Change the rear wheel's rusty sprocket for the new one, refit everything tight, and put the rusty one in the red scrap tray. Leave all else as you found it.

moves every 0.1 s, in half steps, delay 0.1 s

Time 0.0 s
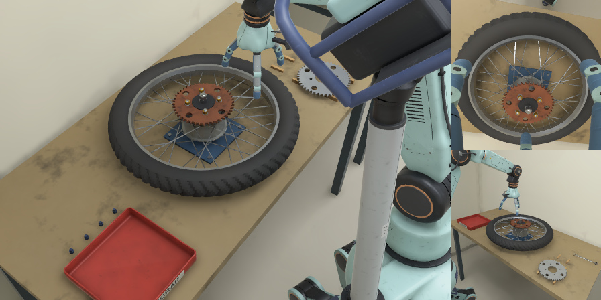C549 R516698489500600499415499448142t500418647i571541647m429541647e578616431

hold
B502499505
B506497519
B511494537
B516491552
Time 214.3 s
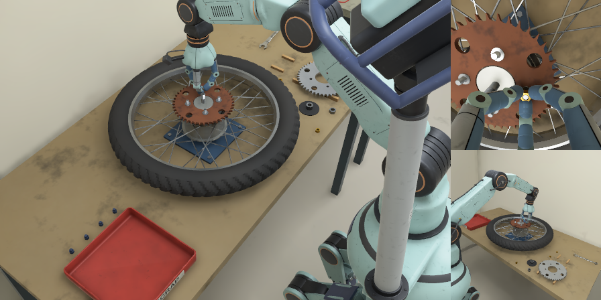C549 R481735516501600491509509599009t500488646i510507646m490506646e544647468

R500500500497392508500
R500500500497394508500
R500500500497394510500
R500500498499392510500
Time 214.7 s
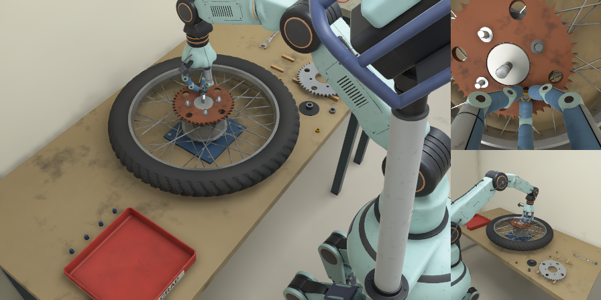C549 R481735516502600490434508575008t500488646i510506646m490506646e543648468

R500500498499392508500
R500500500497392508500
R500500500497392508500
R502500500499394510500
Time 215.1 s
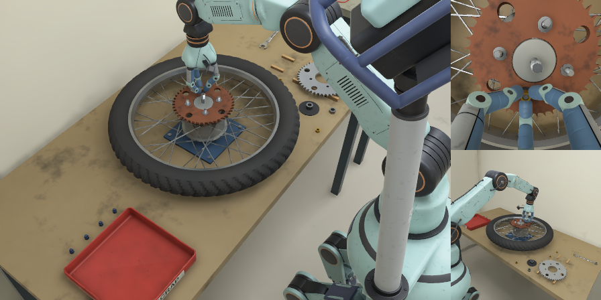C549 R481735516502600491400502503008t500488646i510507646m490506646e543648468

R500500498499394510500
R500500500497392508500i492493494
R500500500497392508500
R500500500499392508500
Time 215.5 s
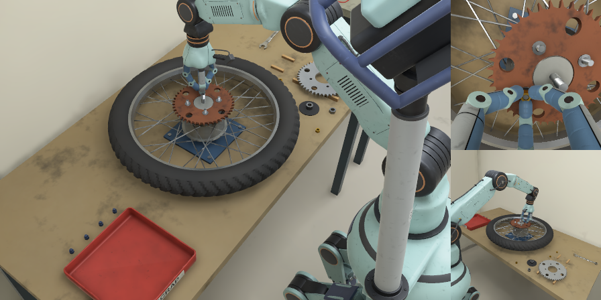C549 R481735516501600491429494430008t500488646i510507646m489506646e543647468

R500500500499392510500
R500500500497392510500
R502498500499402508500
R500498500499438504500
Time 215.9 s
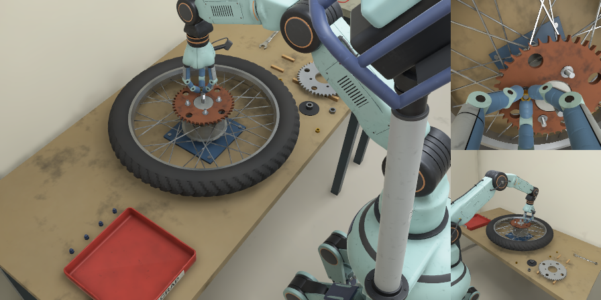C549 R481735516501600490503490401008t500488646i511506646m490506646e544647468

R500496498
R500494500500496500500
R500490500
R500488500
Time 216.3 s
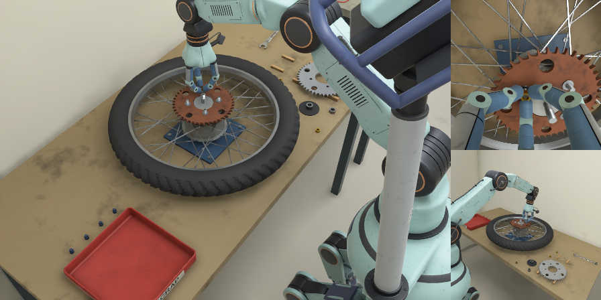C549 R481734516502600490530490405008t500488646i511506646m490506646e543647468

R500488500
R500490500
R500492500i491495496
R500494500
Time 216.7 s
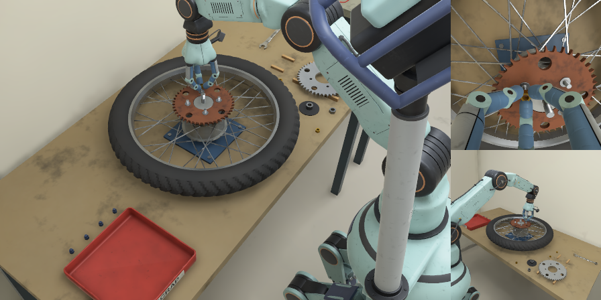C549 R481732516502600491530490405008t500488646i511506646m490506646e544647468

hold
hold
hold
R530494498500504500500
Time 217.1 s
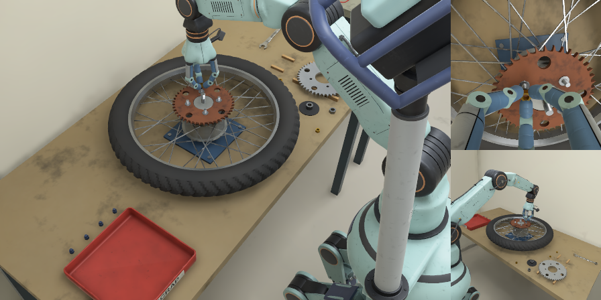C549 R481731516502600491530490405008t500488646i511506646m490506646e544646468

R560490498502508500500
R587488499502512500500
R598490497502516500500
R606490496504518497500
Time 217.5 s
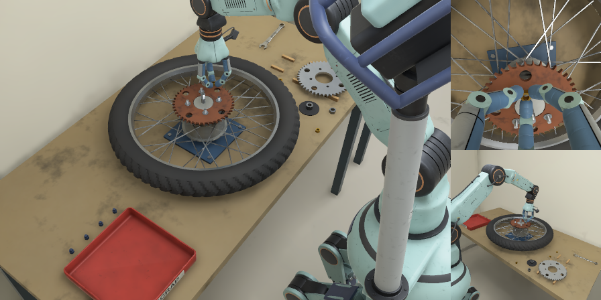C549 R492729516501600491525491404008t500488646i511506646m490506646e551638465

R610490496504518497500
R611492498502520498500
R611492498502522498500
R611492498502522498500
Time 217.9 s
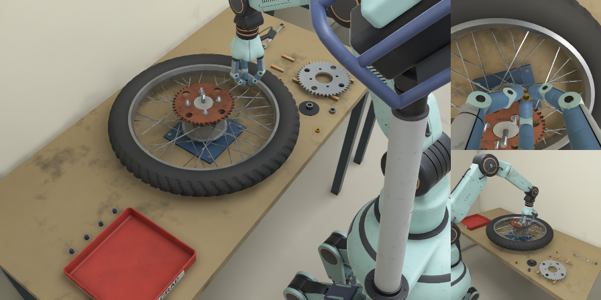C549 R516727515500600494511494401008t500488646i511506646m490506646e565625459

R610492496504522497500i490495495m508494496
R608500496504524497500
R607512498502526498500
R597536499502524498500
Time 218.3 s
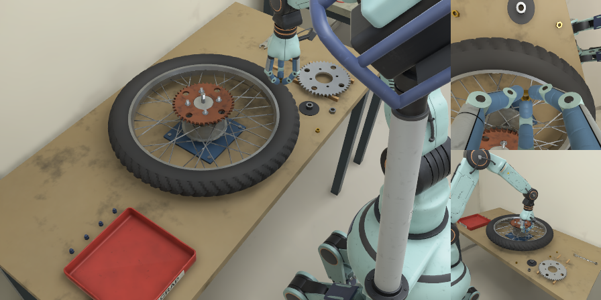C549 R540726515500600496493496400008t500488646i510506646m489506647e576618452

R583560499504520497500
R570580499504518497500
R560588498504518499500
R552586499504518499500
